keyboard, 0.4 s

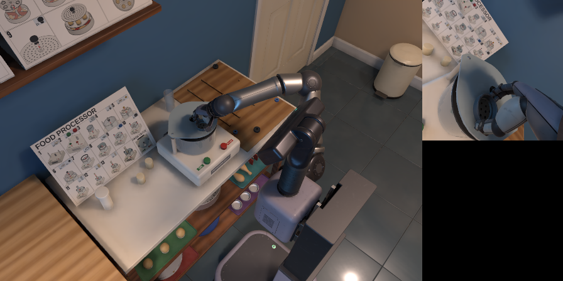R -29 1035 867, 2 100 4, -73 -1 68, 48, tips 12 9 105, 20 70 105, 5 70 105, -8 36 47. Base. Camera 1257, 0 80 61, 100 0 0

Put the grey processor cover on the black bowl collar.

> a1 f9 x15
